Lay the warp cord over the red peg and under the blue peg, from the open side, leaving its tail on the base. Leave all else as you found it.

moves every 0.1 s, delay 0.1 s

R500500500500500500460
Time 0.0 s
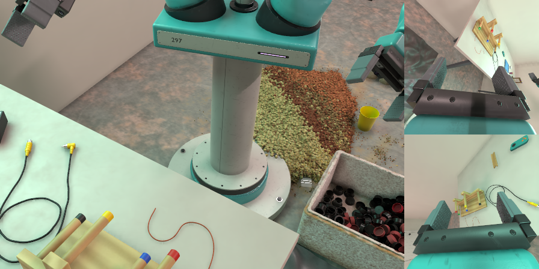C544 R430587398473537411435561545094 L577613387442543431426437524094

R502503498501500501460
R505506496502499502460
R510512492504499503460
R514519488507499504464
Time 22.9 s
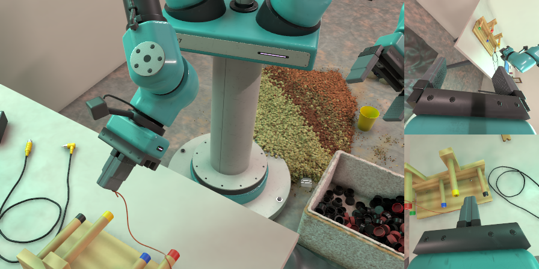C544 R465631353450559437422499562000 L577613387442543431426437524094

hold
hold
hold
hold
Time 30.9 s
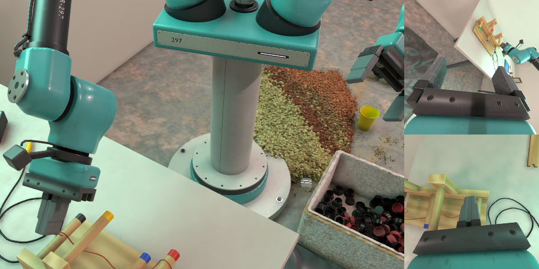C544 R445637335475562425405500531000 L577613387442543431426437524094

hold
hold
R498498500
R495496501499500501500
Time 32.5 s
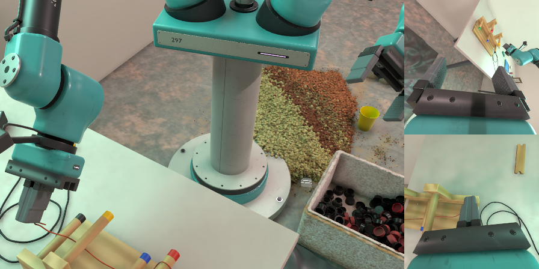C544 R438632337473558423406500533000 L577613387442543431426437524094

hold
hold
hold
hold
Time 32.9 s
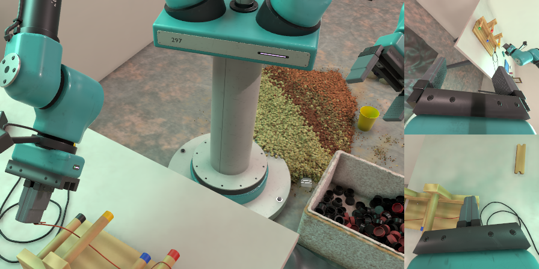C544 R438632337473558423406500533000 L577613387442543431426437524094

hold
hold
hold
hold
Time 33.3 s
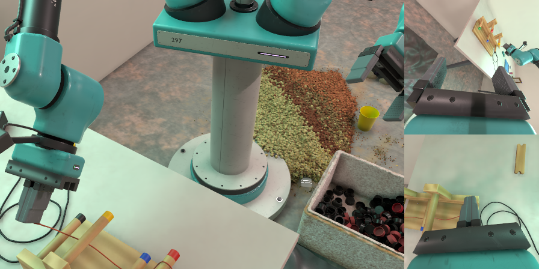C544 R438632337473558423406500533000 L577613387442543431426437524094

hold
hold
hold
hold
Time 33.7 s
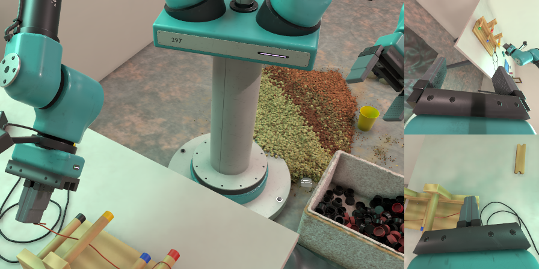C544 R438632337473558423406500533000 L577613387442543431426437524094

hold
hold
hold
hold
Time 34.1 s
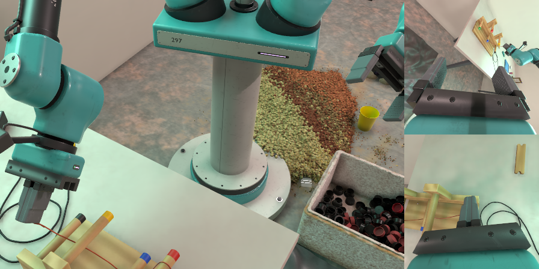C544 R438632337473558423406500533000 L577613387442543431426437524094

hold
hold
hold
hold
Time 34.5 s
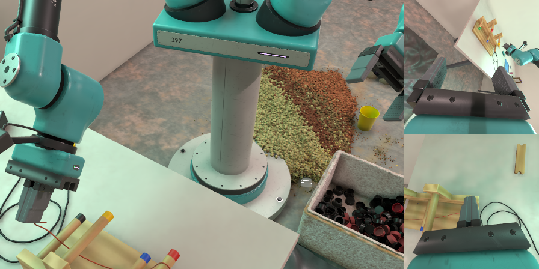C544 R438632337473558423406500533000 L577613387442543431426437524094

hold
hold
hold
hold
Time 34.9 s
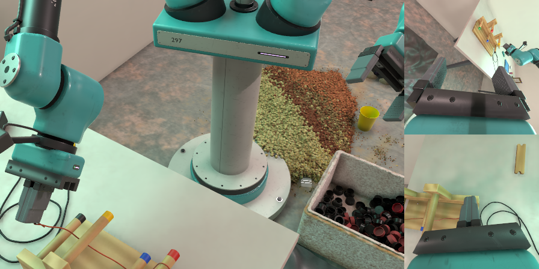C544 R438632337473558423406500533000 L577613387442543431426437524094

hold
hold
hold
hold
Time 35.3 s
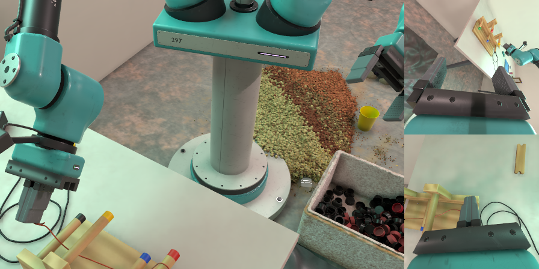C544 R438632337473558423406500533000 L577613387442543431426437524094

hold
hold
hold
hold
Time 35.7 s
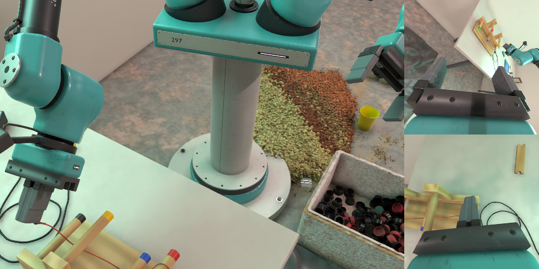C544 R438632337473558423406500533000 L577613387442543431426437524094

hold
hold
hold
hold
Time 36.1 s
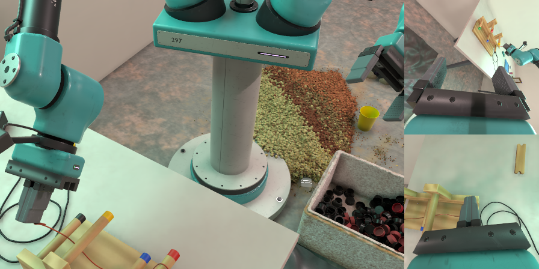C544 R438632337473558423406500533000 L577613387442543431426437524094

hold
hold
hold
hold
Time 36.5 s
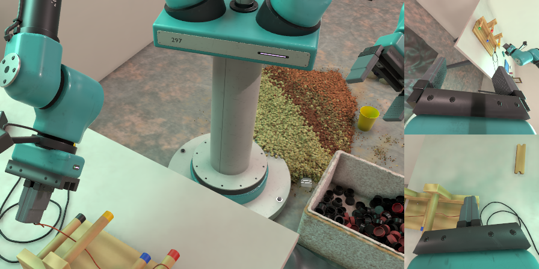C544 R438632337473558423406500533000 L577613387442543431426437524094

hold
hold
hold
hold
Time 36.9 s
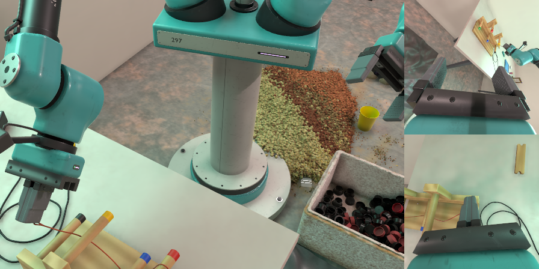C544 R438632337473558423406500533000 L577613387442543431426437524094

hold
hold
hold
hold
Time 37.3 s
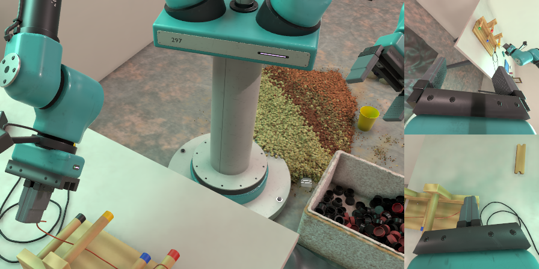C544 R438632337473558423406500533000 L577613387442543431426437524094

hold
hold
hold
hold
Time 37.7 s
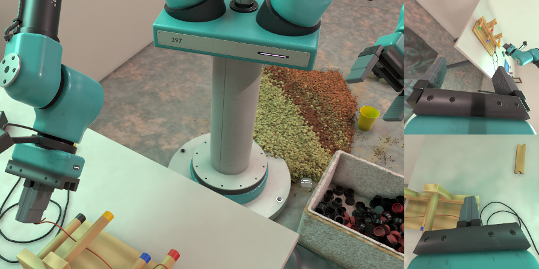C544 R438632337473558423406500533000 L577613387442543431426437524094

hold
hold
hold
hold
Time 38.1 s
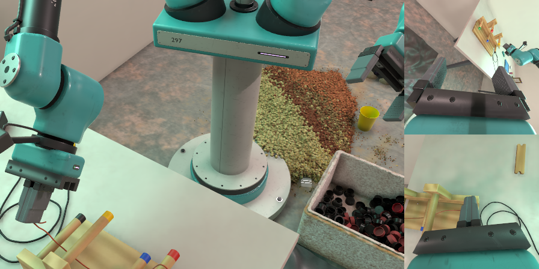C544 R438632337473558423406500533000 L577613387442543431426437524094

hold
hold
R502501500498502501500
R506501499496503502500
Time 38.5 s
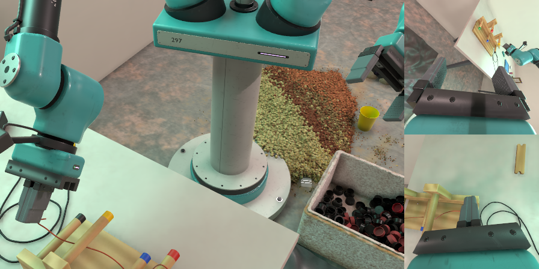C544 R438632337472558423406500534000 L577613387442543431426437524094

R512503498495503502500
R515506498496503502500
R520509499496503502500
R520510501496502502500
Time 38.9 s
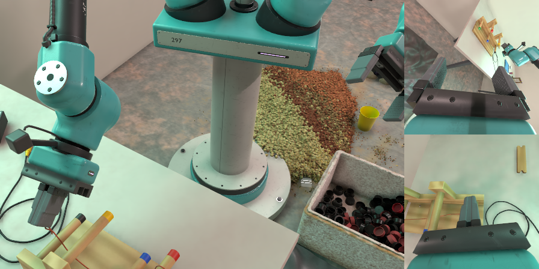C544 R443634336468552421407500538000 L577613387442543431426437524094

R520512502497502501500
R518514504497503501500
R517516505496503502500
R514517506497502502500
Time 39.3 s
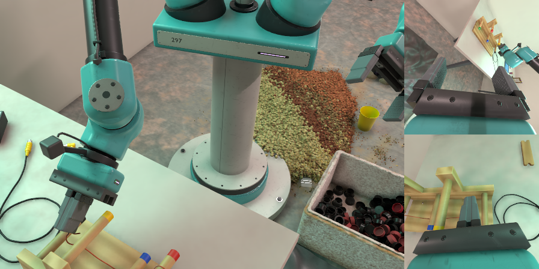C544 R452639337464547419409500541000 L577613387442543431426437524094

R510517505498501501500
R509517504
R506515502
R504513500500501500500
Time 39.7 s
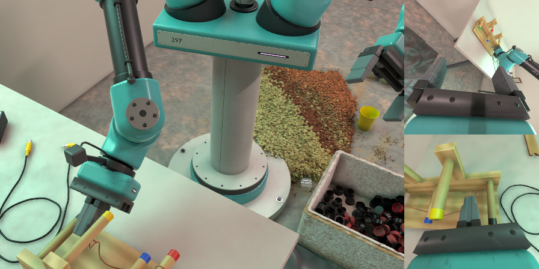C544 R456646339462544419409500542000 L577613387442543431426437524094

R503512498
R501511497
R500508497
R500506497
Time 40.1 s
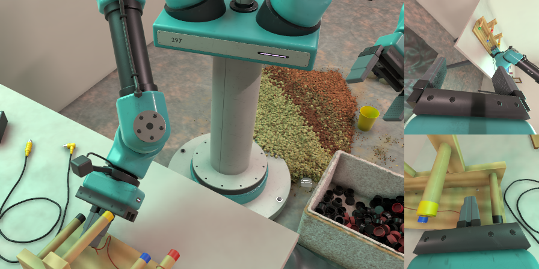C544 R457651338462544419410500543000 L577613387442543431426437524094

hold
hold
hold
hold
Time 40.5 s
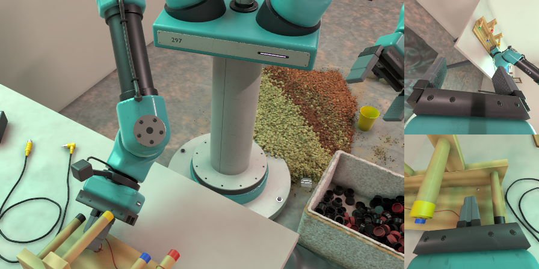C544 R457652338462544419410500543000 L577613387442543431426437524094

hold
hold
R500500500500500500513
hold
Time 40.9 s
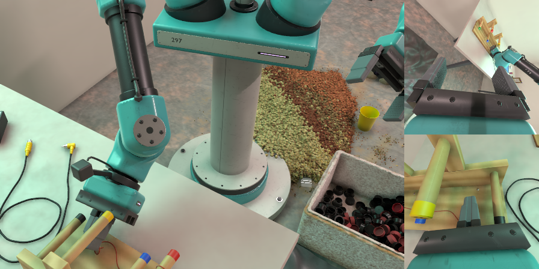C544 R457652338462544419410500543000 L577613387442543431426437524094

hold
hold
hold
hold
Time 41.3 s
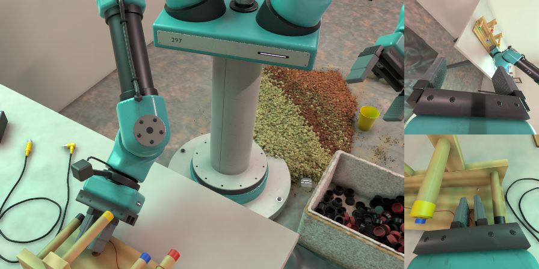C544 R457652338462544419410500543013 L577613387442543431426437524094

hold
R501497501
R502494504
R505489510
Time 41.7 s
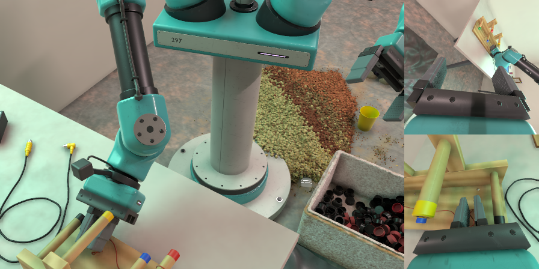C544 R457652338462544419410500543013 L577613387442543431426437524094

R508486516
R512482521501500500500
R514479524
R517473523502500500500
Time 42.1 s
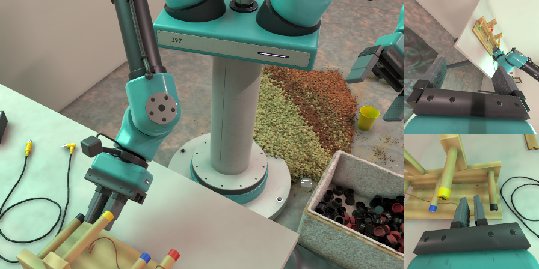C544 R461645346462545419409500542013 L577613387442543431426437524094

R519469520504501499500
R520466515504501498500
R519466511504500498500
R514474507503499498500
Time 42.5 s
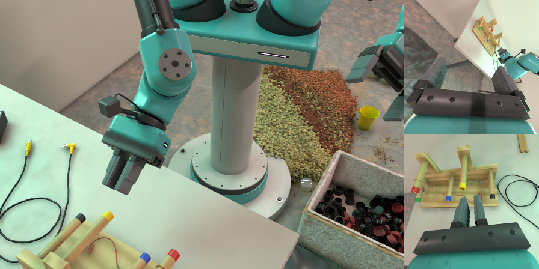C544 R469631354462549421410499543013 L577613387442543431426437524094

R509483504502499498500
R504492501
R502497500501500500500
R500500500
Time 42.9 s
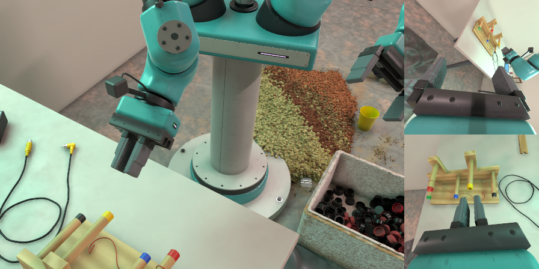C544 R473625355464552422409500542013 L577613387442543431426437524094

hold
hold
hold
hold
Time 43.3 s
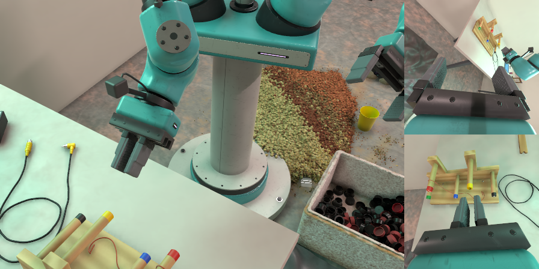C544 R473625355463552423409499542013 L577613387442543431426437524094

hold
hold
hold
hold
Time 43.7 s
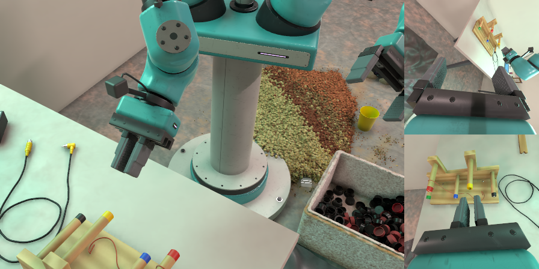C544 R473625355463552423409499542013 L577613387442543431426437524094

done
